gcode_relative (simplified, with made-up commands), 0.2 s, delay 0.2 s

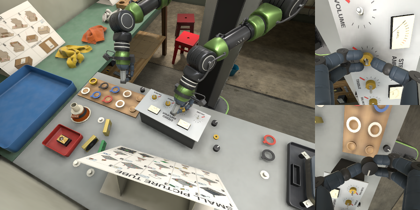R 483 -230 166, 0 0 -100, -91 -42 0, 16, tips 0 -16 128, 12 18 131, -12 17 131. L 482 46 121, 0 0 -100, 98 -20 0, 11, tips 0 14 128, 12 -16 130, -12 -13 130. Base. Camera 853 185 703, -48 -34 -81, -54 84 -4

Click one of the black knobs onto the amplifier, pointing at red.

T1 G91 G1 X0.0 Y0.0 Z0.0 A0.0 B0.0 C0.0 S1.8
T2 G91 G1 X-1.7 Y0.6 Z0.2 A0.0 B0.0 C9.6 S11.4
T2 M100 (thumb) 0.0 6.1 2.0
T2 M100 (index) 0.0 -9.1 5.0
T2 M100 (middle) 0.0 -6.1 3.1
